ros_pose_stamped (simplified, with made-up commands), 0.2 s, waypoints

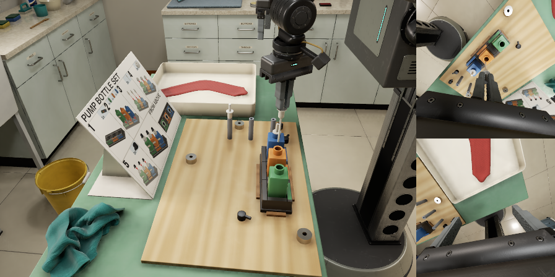R 420 -201 274, 0 0 -100, -31 -95 0, 110. L 433 320 270, 0 0 -100, 89 45 0, 6. Camera 577 1007 668, 5 -81 -59, -100 -3 -4
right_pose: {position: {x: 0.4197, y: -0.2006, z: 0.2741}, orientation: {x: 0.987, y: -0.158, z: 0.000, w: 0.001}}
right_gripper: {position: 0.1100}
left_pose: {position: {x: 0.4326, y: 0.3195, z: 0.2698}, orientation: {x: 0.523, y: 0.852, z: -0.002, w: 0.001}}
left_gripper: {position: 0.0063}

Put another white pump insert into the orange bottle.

right_pose: {position: {x: 0.4203, y: -0.2012, z: 0.2737}, orientation: {x: 0.987, y: -0.158, z: 0.000, w: 0.000}}
left_pose: {position: {x: 0.4328, y: 0.3232, z: 0.2639}, orientation: {x: 0.523, y: 0.852, z: 0.000, w: -0.001}}
left_gripper: {position: 0.0003}
